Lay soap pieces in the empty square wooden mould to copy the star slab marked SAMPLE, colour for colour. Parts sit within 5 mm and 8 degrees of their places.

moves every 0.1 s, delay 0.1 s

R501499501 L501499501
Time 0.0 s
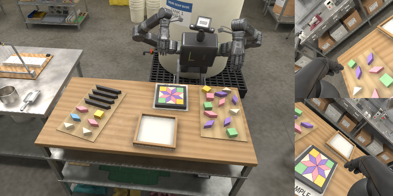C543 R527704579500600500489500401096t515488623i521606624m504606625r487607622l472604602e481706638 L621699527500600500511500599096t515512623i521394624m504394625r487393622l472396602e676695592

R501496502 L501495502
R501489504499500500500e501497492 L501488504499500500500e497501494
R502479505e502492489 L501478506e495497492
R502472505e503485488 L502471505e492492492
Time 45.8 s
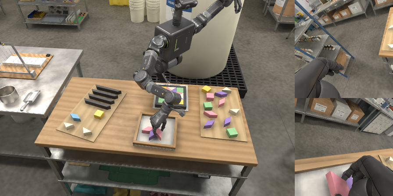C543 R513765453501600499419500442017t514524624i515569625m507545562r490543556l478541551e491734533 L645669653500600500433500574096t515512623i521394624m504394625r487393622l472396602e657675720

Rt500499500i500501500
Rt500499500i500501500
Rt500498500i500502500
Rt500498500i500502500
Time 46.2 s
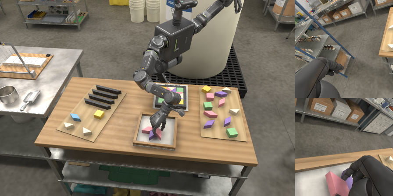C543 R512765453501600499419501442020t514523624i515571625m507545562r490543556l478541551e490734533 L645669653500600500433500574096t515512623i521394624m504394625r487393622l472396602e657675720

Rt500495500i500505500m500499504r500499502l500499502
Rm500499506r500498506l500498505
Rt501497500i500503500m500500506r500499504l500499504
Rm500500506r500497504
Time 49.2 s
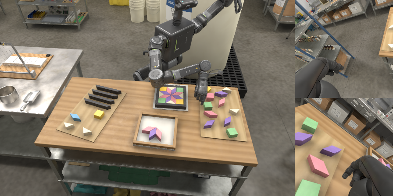C543 R586757511500600500484500401028t515517624i515576625m507543574r490540566l479539560e513727529 L645669653500600500433500574096t515512623i521394624m504394625r487393622l472396602e657675720

R549499540501484500500e538471503
R549498540501484499500e542479507
R549499540500484499500e544490510
R549501540500484500500e543498512
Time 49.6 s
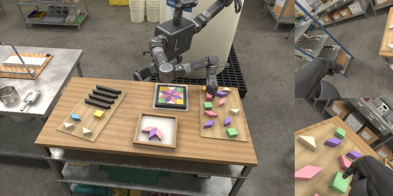C543 R605757527500600500504500400028t515517624i515576625m507543574r490540566l479539560e528716530 L645669653500600500433500574096t515512623i521394624m504394625r487393622l472396602e657675720

R546505537500485500500e542502514
R540511532500488499500e536505514
R527517523500493499500
R513518512
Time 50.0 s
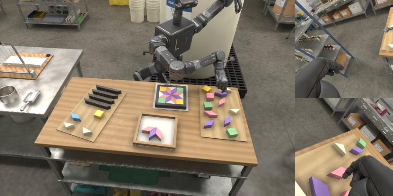C543 R623759541499600500523500403028t515517624i515576625m507543574r490540566l479539560e544716535 L646669654500600500433500574096t515512623i521394624m504394625r487393622l472396602e657675720

R503514503
R499508500
hold
hold
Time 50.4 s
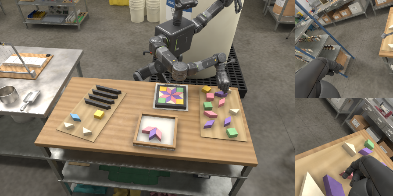C543 R627765544500600500526500403028t515517624i515576625m507543574r490540566l479539560e547719536 L645669653500600500433500574096t515512623i521394624m504394625r487393622l472396602e657675720

hold
hold
hold
R498498498
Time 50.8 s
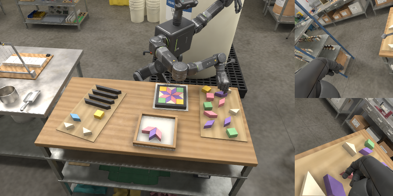C543 R627765544500600500526500403028t515517624i515576625m507543574r490540566l479539560e547720536 L646669654500600500433500574096t515512623i521394624m504394625r487393622l472396602e657675720

R497498498
hold
hold
hold
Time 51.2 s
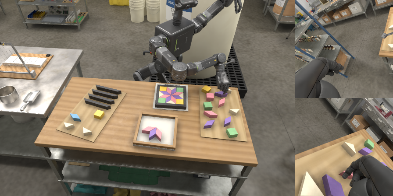C543 R626765543500600500526500403028t515517624i515576625m507543574r490540566l479539560e547720536 L646669653500600500433500574096t515512623i521394624m504394625r487393622l472396602e657675720

R499507500500499500500
R499514500
R499517500
R499513500
R499507500
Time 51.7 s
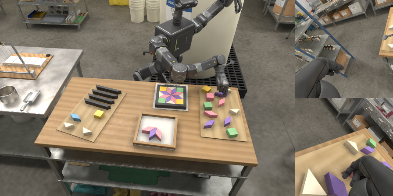C543 R626769543500600500527500404028t515517624i515576625m507543574r490540566l479539560e546722536 L646669653500600500433500574096t515512623i521394624m504394625r487393622l472396602e657675720

hold
hold
Rt500503500i500497500
Rt500508500i500491500
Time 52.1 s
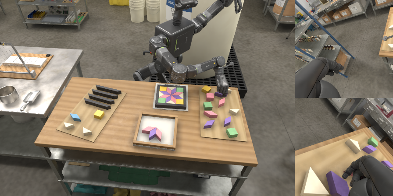C543 R626771543500600500527500404027t515517624i515576625m507543574r490540566l479539560e546723536 L646669653500600500433500574096t515512623i521394624m504394625r487393622l472396602e657675720

Rt500502500i500497500
Rt501506499i501495499m500500499r500500499l500500499
Rt500501500i500497500m499500500r500500501
Rt500503500i500496500r500500501
Rt500501500i500498500r499500500
Rt501507499i501493498m500500498r500500497l500501498
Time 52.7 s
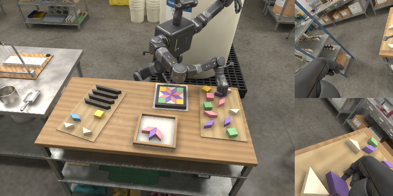C543 R626771543500600500527500404019t515523624i515570626m506543574r490540566l479539559e546723536 L646669653500600500433500574096t515512623i521394624m504394625r487393622l472396602e657675720

Rt501511498i502489497m501500497l501500497
Rm501500497r500500497l501500497
Rt501513497i501489497m500500497r500500497l501501498
Rm500500497r500500497l500500498
Rm500500497r500500497l500500498
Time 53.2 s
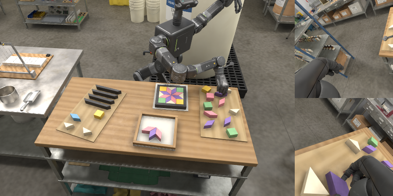C543 R626771543500600500527500404017t515524624i516568625m507543570r490540562l479539556e546723536 L646669653500600500433500574096t515512623i521394624m504394625r487393622l472396602e657675720

Rm500500497r500500497l500500498
hold
Rm500500497r500501498l500501498
R499493500
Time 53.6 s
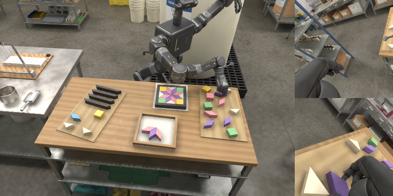C543 R626771543500600500527500404017t515524624i515568625m506543566r490540559l479540553e546723536 L646669653500600500433500574096t515512623i521394624m504394625r487393622l472396602e657675720

R499482500
R495468496m500501498r500501498l500501499e497482497
R487459490500501500500e487476493
R474462479500502500500
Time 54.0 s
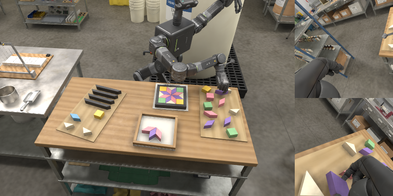C543 R626764542500600500527500404017t515524624i515568625m507544563r490541557l478541551e546720536 L646669653500600500433500574096t515512623i521394624m504394625r487393622l472396602e657675720

R462474469500504500500m500501499r499502499
R454489462501505500500
R451495459500506500500
R451498460500506500500e449498490
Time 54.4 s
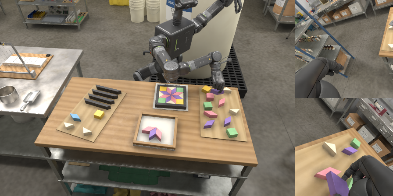C543 R612755531500600500522500402017t515524624i515568625m506545562r490543556l478541551e533715531 L645669653500600500433500574096t515512623i521394624m504394625r487393622l472396602e657675720

R451499460500506501500e449497493
R451499460500506501500e450498496
R451499460500506501500e451501499
R451499460500506500500e452501502
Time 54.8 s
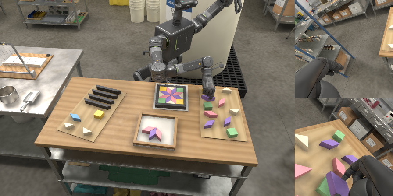C543 R593755516500600500514500401017t515524624i515568625m506545562r490543556l478541551e514715528 L645669653500600500433500574096t515512623i521394624m504394625r487393622l472396602e657675720

R451499459500506500500e454501504
R452499459500506500500e458500506
R452499460499506500500e460500508
R451498460499506500500e461499510
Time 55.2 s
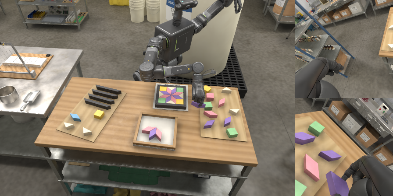C543 R575755500500600501506501400017t515524624i515568625m506545562r490543556l478541551e497715529 L645669653500600500433500574096t515512623i521394624m504394625r487393622l472396602e657675720

R452499460499506500500
R451499459500506500500
R452500460500506500500
R452499460500506500500
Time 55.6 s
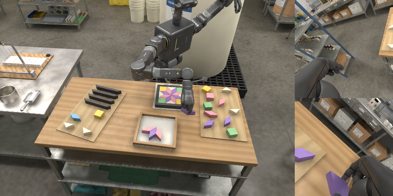C543 R557755485500600500498500400017t515524624i515568625m506545562r490543556l478541551e483715533 L645669653500600500433500574096t515512623i521394624m504394625r487393622l472396602e657675720

R453499460499506500500
R452498460499506500500
R452499460499506500500
R455500462500505500500e490497505
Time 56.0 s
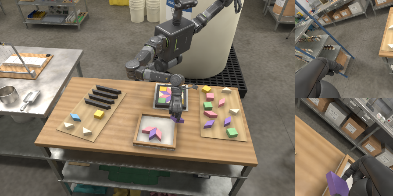C543 R538755469500600500490500400017t515524624i515568625m506545562r490543556l478541551e475716537 L645669653500600500433500574096t515512623i521394624m504394625r487393622l472396602e657675720

R459503466500504500500
R469506475499503500500
R481510484
R491509493
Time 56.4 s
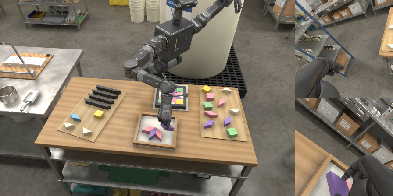C543 R524757458500600500486500401017t515524624i515568625m506545562r490543556l478541551e472715538 L645668653500600500433500574096t515512623i521394624m504394625r487393622l472396602e657675720

R497505498
hold
hold
hold
hold
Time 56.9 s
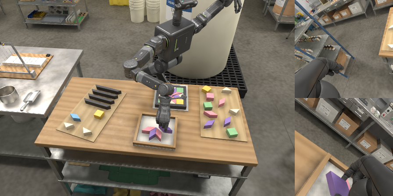C543 R522759456500600500485500401017t515524624i515568625m506545562r490543556l478541551e471716539 L645668653500600500433500574096t515512623i521394624m504394625r487393622l472396602e657675720

hold
R502499501
hold
hold
R501498501
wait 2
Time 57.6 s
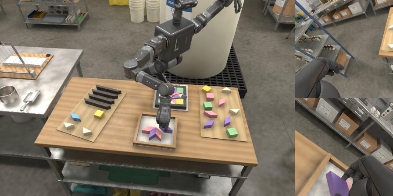C543 R523759456500600500485500401017t515524624i515568625m506545562r490543556l478541551e472716539 L645668653500600500433500574096t515512623i521394624m504394625r487393622l472396602e657675720

R501505501501500500500
R500510501
R499513502
R497509502
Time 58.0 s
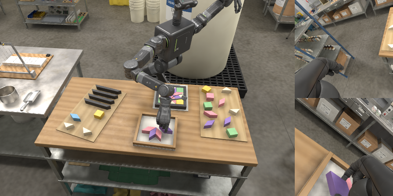C543 R523762457500600501485500401017t515524624i515568625m506545562r490543556l478541551e472716538 L645669653500600500433500574096t515512623i521394624m504394625r487393622l472396602e657675720

R495506503
R494503504
R494501505
R496501504t500509498i501491498
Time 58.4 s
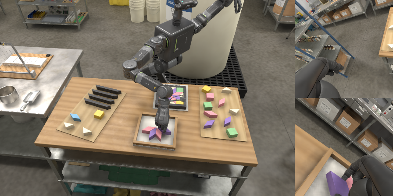C543 R521765458500600500485500401017t515524624i515568625m506545562r490543556l478541551e470717539 L645668653500600500433500574096t515512623i521394624m504394625r487393622l472396602e657675720

Rt500503500i500497500
Rt500499500i500501500
Rt500499500i500501500
Rt500498500i500502500
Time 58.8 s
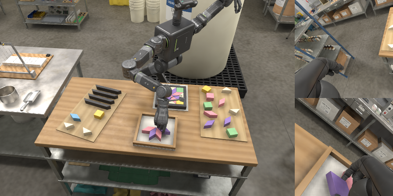C543 R520765458500600500485500401020t515523624i515570625m506545562r490543556l478541551e469717540 L645668653500600500433500574096t515512623i521394624m504394625r487393622l472396602e657675720

Rt500498500i500502500
Rt500496500i500505500m500499504r500499502l500499502
Rt500496500m500499506r500498506l500499503
Ri500503500m500500506r500499504l501497504
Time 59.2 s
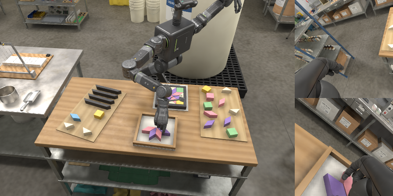C543 R520765458500600500485500401024t515520624i515574625m506544565r490542557l478541552e469717540 L645668653500600500433500574096t515512623i521394624m504394625r487393622l472396602e657675720

Ri500502500m500500506r500497504l501499505
Rm500500505r500498504
Rm500499504l500501503
Rl500500502
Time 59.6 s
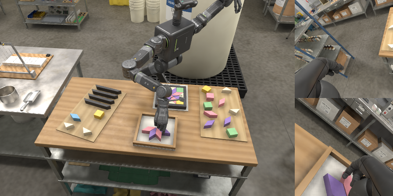C543 R520765458500600500485500401027t515518624i515576625m506544572r490539563l479539558e469717540 L645668653500600500433500574096t515512623i521394624m504394625r487393622l472396602e657675720

Rr500501502
Rm500500501
hold
R504492501
R511479503500499500500
R526473507500497500500
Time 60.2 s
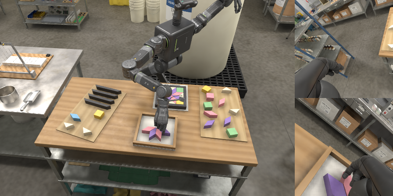C543 R520765458500600501485500401027t515518624i515576625m506543574r490540566l478539559e469717540 L645668653500600500433500574096t515512623i521394624m504394625r487393622l472396602e657675720

R544479511500495500500
R558490514500493500500t500499500e527497486
R564496515500492500500e532497485
R564499515500492500500
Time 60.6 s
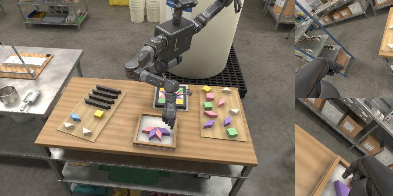C543 R534757462500600500491500400027t515517624i515576625m506543574r490540566l478539559e475716537 L645668653500600500433500574096t515512623i521394624m504394625r487393622l472396602e657675720

R563499515500492500500
R563500515500492500500
R564499516500492500500
R564500516500491500500
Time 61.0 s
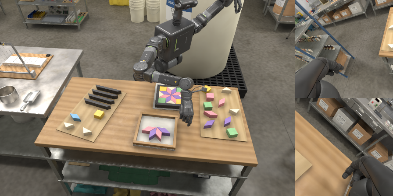C543 R558757467500600501501501400028t515517624i515576625m506543574r490540566l478539559e489716531 L645669653500600500433500574096t515512623i521394624m504394625r487393622l472396602e657675720

R563500515500491500500e545498493
R558504514500492500500e542498496
R551509513499494500500
R537516510
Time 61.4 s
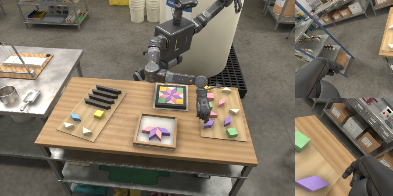C543 R582758473499600501513501401028t515517624i515576625m506543574r490540566l478539559e506716528 L645669653500600500433500574096t515512623i521394624m504394625r487393622l472396602e657675720

R520520506
R506516502500499499500
hold
hold
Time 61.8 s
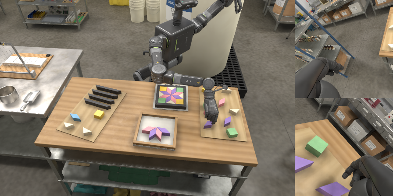C543 R592764475499600500516500401028t515517624i515576625m506543574r490540566l478539559e514719528 L646669653500600500433500574096t515512623i521394624m504394625r487393622l472396602e657675720

hold
hold
hold
hold
R498499500
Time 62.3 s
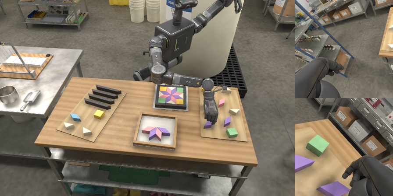C543 R592765475500600500516500401028t515517624i515576625m506543574r490540566l478539559e514719528 L645669653500600500433500574096t515512623i521394624m504394625r487393622l472396602e657675720

hold
R498499500
hold
hold
R499507500
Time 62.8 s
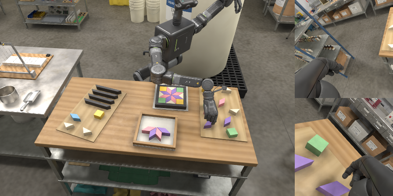C543 R592765475500600500516500401028t515517624i515576625m506543574r490540566l478539559e513719528 L645669653500600500433500574096t515512623i521394624m504394625r487393622l472396602e657675720

R499514500
R499517500
R500513500
hold
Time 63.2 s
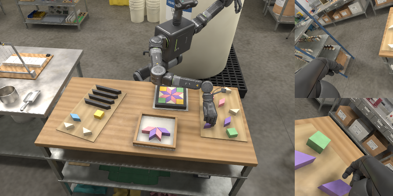C543 R592770475500600500516500401028t515517624i515576625m506543574r490540566l478539559e514721528 L645669653500600500433500574096t515512623i521394624m504394625r487393622l472396602e657675720

R500502501
hold
Rt500506500i500495500
Rt500511500i500489500
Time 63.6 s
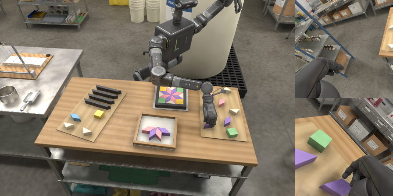C543 R592771475500600500516500401028t515517624i515576625m506543574r490540566l478539559e514722528 L645669653500600500433500574096t515512623i521394624m504394625r487393622l472396602e657675720

Rt500503500i500497500
Rt501507499i501494499m500500498r500500498l501500499
Rt501511497i501490497m500500497r500500497l501500497
Ri501489497m500500497r500500497
Rt500511498i501488498m500500497r500500497l501500497
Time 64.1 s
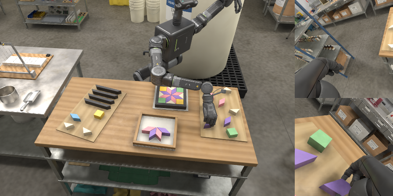C543 R592771475500600500516500401017t515525624i515569625m507543572r490540563l479539557e514722528 L645669653500600500433500574096t515512623i521394624m504394625r487393622l472396602e657675720

Rm500500497r500500497
Rt501511498m500500497l500500498
Rm500500497r500501497l500500498
hold
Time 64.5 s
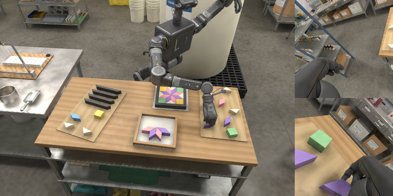C543 R592771475500600500516500401017t515524624i515569625m507544569r490540561l479539555e514722528 L645669653500600500433500574096t515512623i521394624m504394625r487393622l472396602e657675720

R499497500m500500497r500501497l500501498
R499487500
R497475500500501500500
R489462500500502500500m500501498r500501499l500501499e492483499
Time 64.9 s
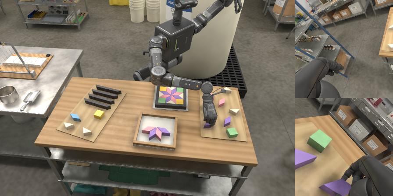C543 R592770475500600500516500401017t515524624i515569625m507544565r490541557l478540552e514721528 L645669653500600500433500574096t515512623i521394624m504394625r487393622l472396602e657675720

R476458500500505500500e483481499
R460467500500511500500e473485500
R448481500500517500500m500501499r499501499l500501499e466492502
R442493499500520500500
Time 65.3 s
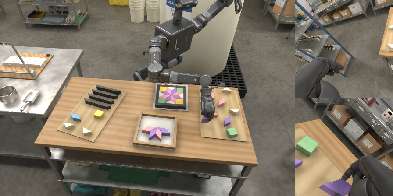C543 R584757474500600500510500400017t515524624i515569625m507545563r490542556l478541551e508715528 L646669653500600500433500574096t515512623i521394624m504394625r487393622l472396602e657675720

R440497498500521500500
R441499498501522500500
R441499499501522501500
R441499499501522501500
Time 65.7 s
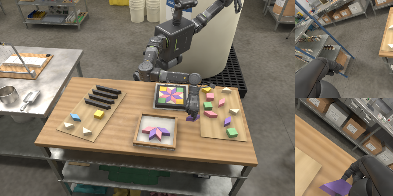C543 R559755474501600500479500402018t515524624i515569625m507545563r490542556l478542551e491715531 L645669653500600500433500574096t515512623i521394624m504394625r487393622l472396602e657675720

R440499499500522501500
R441499498500521500500
R441499499500521500500
R442499499500521500500e474496511
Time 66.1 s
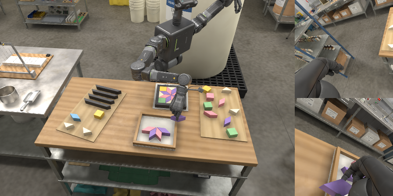C543 R537755473500600500452500412018t515524624i515569625m507545563r490542556l478542551e479716535 L645669653500600500433500574096t515512623i521394624m504394625r487393622l472396602e657675720

R441499499500522501500
R442499498500522501500
R442499498501521501500
R447501499501517500500
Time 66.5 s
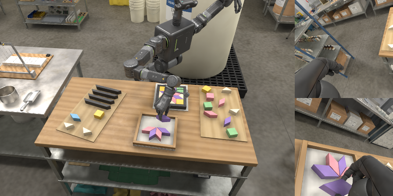C543 R517755473500600500432500427018t515524624i515569625m507545563r490542556l478542551e471715539 L645669653500600500433500574096t515512623i521394624m504394625r487393622l472396602e657675720

R454504499500513500500
R467508500500508500500
R481510500500504501500
R493508500
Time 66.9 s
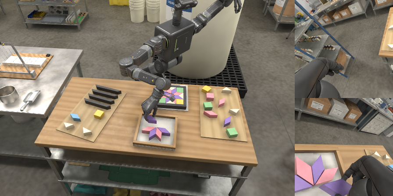C543 R499757472501600500419501441018t515524624i515569625m507545563r490542556l478542551e464715543 L645668653500600500433500574096t515512623i521394624m504394625r487393622l472396602e657675720

hold
hold
hold
hold
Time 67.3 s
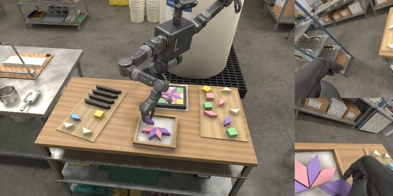C543 R497759472500600501419500441018t515524624i515569625m507545563r490542556l478542551e463715544 L645668653500600500433500574096t515512623i521394624m504394625r487393622l472396602e657675720

hold
hold
R502499501
hold
hold
R501498500
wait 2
R501505500499499500500
